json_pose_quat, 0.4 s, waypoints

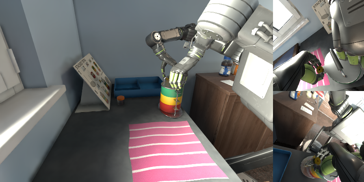R 413 -205 176, 6 -1 -100, -100 6 -6, 22, tips 15 27 124, 21 64 125, 4 65 126, -13 61 122, -28 64 109. L 368 -61 177, -6 -2 -100, -89 -44 7, 22, tips 16 -28 124, 21 -66 125, 3 -65 126, -12 -62 122, -28 -63 109. Base. Camera 456 565 420, 17 -90 -41, -98 -18 -1
{"right": {"position": [0.413, -0.205, 0.176], "rotation": [0.019, -0.685, 0.728, -0.024], "gripper": 0.022, "thumb": [0.015, 0.027, 0.124], "index": [0.021, 0.064, 0.125], "middle": [0.004, 0.065, 0.126], "ring": [-0.013, 0.061, 0.122], "little": [-0.028, 0.064, 0.109]}, "left": {"position": [0.368, -0.061, 0.177], "rotation": [0.026, 0.849, -0.527, -0.022], "gripper": 0.022, "thumb": [0.016, -0.028, 0.124], "index": [0.021, -0.066, 0.125], "middle": [0.003, -0.065, 0.126], "ring": [-0.012, -0.062, 0.122], "little": [-0.028, -0.063, 0.109]}, "base": [0.000, 0.000, 0.000]}

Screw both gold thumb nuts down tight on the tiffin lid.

{"right": {"position": [0.412, -0.203, 0.175], "rotation": [0.010, -0.278, 0.960, -0.028], "gripper": 0.006, "thumb": [0.016, 0.039, 0.121], "index": [0.020, 0.057, 0.123], "middle": [0.004, 0.061, 0.124], "ring": [-0.013, 0.060, 0.122], "little": [-0.028, 0.061, 0.109]}, "left": {"position": [0.367, -0.061, 0.176], "rotation": [0.019, 0.518, -0.855, -0.029], "gripper": 0.005, "thumb": [0.016, -0.041, 0.121], "index": [0.021, -0.058, 0.124], "middle": [0.004, -0.061, 0.124], "ring": [-0.012, -0.060, 0.122], "little": [-0.028, -0.062, 0.109]}}
